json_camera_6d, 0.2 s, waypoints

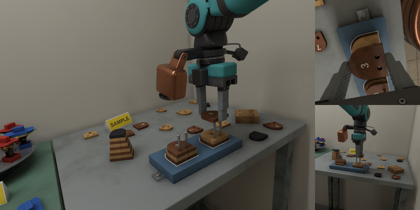R 136 19 475, 11 95 28, 52 18 -84, 55. Camera 263, -11 -95 -28
{"arm": {"position": [0.136, 0.019, 0.475], "rotation": [0.850, -0.238, 0.470, 0.515, 0.184, -0.837], "gripper": 0.055}}

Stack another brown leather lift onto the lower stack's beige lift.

{"arm": {"position": [0.139, 0.044, 0.483], "rotation": [0.850, -0.238, 0.470, 0.515, 0.183, -0.838], "gripper": 0.044}}
